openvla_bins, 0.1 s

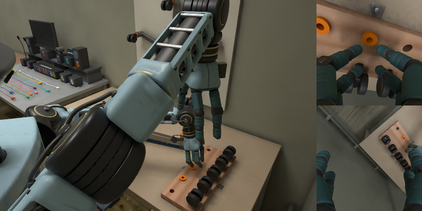R 87 26 499, 1 89 46, -20 -45 87, 112, tips 19 -66 131, 19 66 131, -19 66 131, -19 -66 131. L 164 238 936, 25 90 36, 36 -43 83, 20, tips 18 18 131, 19 -18 131, -19 -17 131, -19 18 131. Base. Camera 715, -1 -89 -46

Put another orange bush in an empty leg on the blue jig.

128 128 128 128 128 128 255 128 128 128 128 128 128 128 128 128 128 128 128 128 131 130 129 128 127 44 128 128 128 128 128 128 128 128 128 128 128 128 128 128 128
